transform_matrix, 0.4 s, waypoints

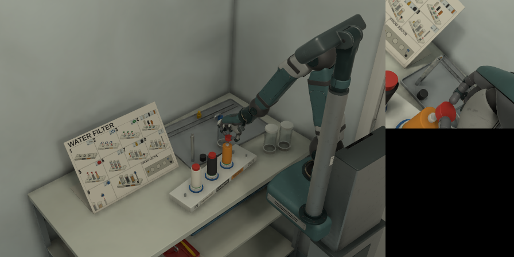R 459 98 172, 4 3 -100, 99 17 5, 14, tips 17 27 107, 17 66 108, 6 45 64. Base. Camera -696 1084 1378, 65 -46 -61, -58 -81 -1
matrix: -0.167 0.985 0.041 0.459 0.986 0.165 0.034 0.098 0.026 0.046 -0.999 0.172; gripper: 0.014; thumb: 0.017 0.027 0.107; index: 0.017 0.066 0.108; middle: 0.006 0.045 0.064
base: 0.000 0.000 0.000

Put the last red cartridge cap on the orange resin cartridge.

matrix: -0.167 0.985 0.038 0.458 0.985 0.166 0.037 0.101 0.030 0.044 -0.999 0.159; gripper: 0.000; thumb: 0.017 0.030 0.105; index: 0.018 0.063 0.107
